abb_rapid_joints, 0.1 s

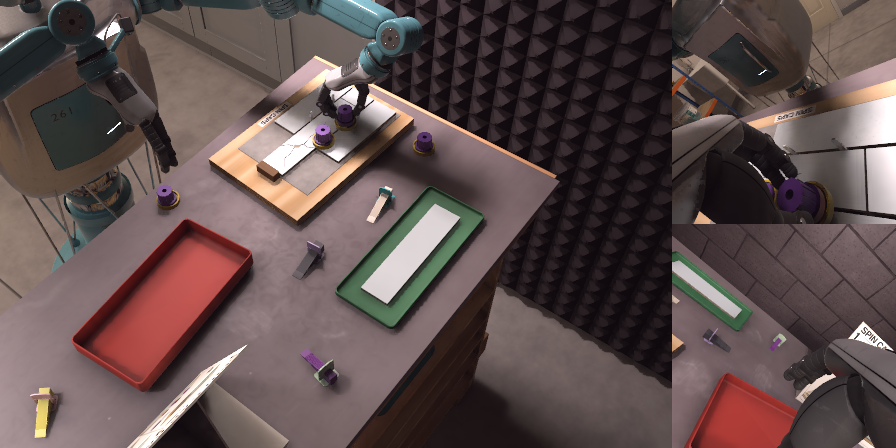R joints 128 18 -79 96 -99 98 -103, 509 -28 250, 0 0 -100, 100 0 0, 96, tips 15 -12 123, 21 106 124, 4 106 125. L joints 113 35 -118 31 138 -116 -135, 540 385 70, -1 0 -100, 70 72 -1, 32, tips 15 -23 124, 24 -70 125, 7 -70 125. Torso joints 225. Base. Camera 1371 -375 1130, -47 40 -79, 69 73 -3
T_ROB_R: MoveAbsJ [128.5,17.5,-79.3,95.8,-98.9,98.5,-103.2], vmax, fine, tool0;
T_ROB_R: g_MoveTo 96.0;
T_ROB_R: Set_thumb [15.0,-12.0,123.1];
T_ROB_R: Set_index [21.2,105.6,124.3];
T_ROB_R: Set_middle [4.0,106.3,125.3];
T_ROB_L: MoveAbsJ [113.5,35.0,-117.5,31.4,137.9,-116.2,-135.2], vmax, fine, tool0;
T_ROB_L: g_MoveTo 31.8;
T_ROB_L: Set_thumb [15.0,-23.4,124.1];
T_ROB_L: Set_index [23.5,-70.3,125.1];
T_ROB_L: Set_middle [6.7,-69.9,124.8];
Set_torso [224.5];
Set_base [0.0,0.0,0.0];

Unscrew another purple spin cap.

T_ROB_L: MoveAbsJ [113.4,35.0,-117.4,31.3,137.7,-116.3,-135.4], vmax, fine, tool0;
T_ROB_L: g_MoveTo 31.3;
T_ROB_L: Set_thumb [15.2,-23.6,124.0];
T_ROB_L: Set_index [23.5,-69.7,125.0];
T_ROB_L: Set_middle [6.7,-70.0,124.8];
